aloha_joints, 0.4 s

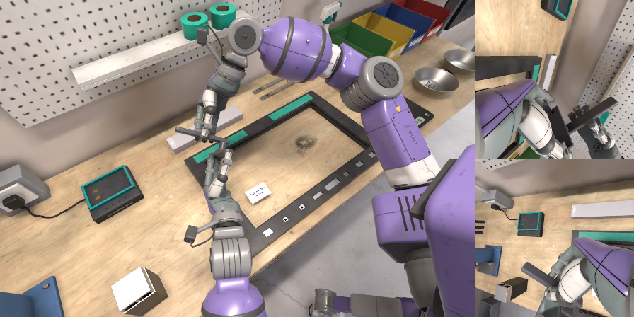R joints -8 125 54 66 138 -82 79, 576 -303 281, 5 90 -44, 50 -41 -76, 13, tips 15 28 124, 21 56 125, 4 57 126, -12 56 122. L joints 102 4 -62 91 61 -32 159, 531 -277 241, -1 -90 44, -49 39 78, 82, tips 15 2 125, 21 -104 125, 4 -87 125, -12 -86 122. Torso joints 328. Camera 427 33 692, 12 -56 -82, -99 -17 -2
[1.787, 0.062, -1.074, 1.581, 1.059, -0.561, 2.783, 0.86, 0.015, 0.002, 0.125, 0.021, -0.104, 0.125, 0.004, -0.087, 0.125, -0.012, -0.086, 0.122, -0.137, 2.179, 0.935, 1.153, 2.401, -1.424, 1.385, 0.14, 0.015, 0.028, 0.124, 0.021, 0.056, 0.125, 0.004, 0.057, 0.126, -0.012, 0.056, 0.122, 0.328]

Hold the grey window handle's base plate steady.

[1.787, 0.062, -1.074, 1.583, 1.058, -0.561, 2.784, 0.57, 0.018, -0.043, 0.120, 0.020, -0.076, 0.129, 0.004, -0.073, 0.123, -0.012, -0.091, 0.121, -0.137, 2.180, 0.935, 1.152, 2.401, -1.425, 1.385, 0.00, 0.016, 0.049, 0.117, 0.020, 0.043, 0.120, 0.004, 0.054, 0.125, -0.012, 0.051, 0.120, 0.328]
